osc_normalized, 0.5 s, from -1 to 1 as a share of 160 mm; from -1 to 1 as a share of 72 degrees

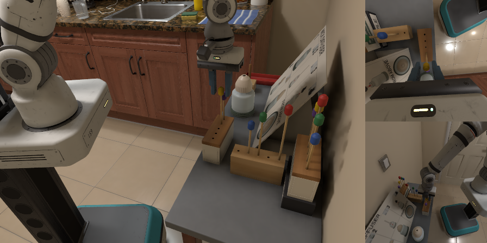R 541 40 981, 1 1 -100, -92 40 -1, 30. Base. Camera 494 -582 1342, -9 80 -59, 99 4 -9

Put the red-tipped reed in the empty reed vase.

[0.079, -0.082, 0.210, 0.000, 0.001, -0.114, 0.35, 0.000, 0.000, 0.000]
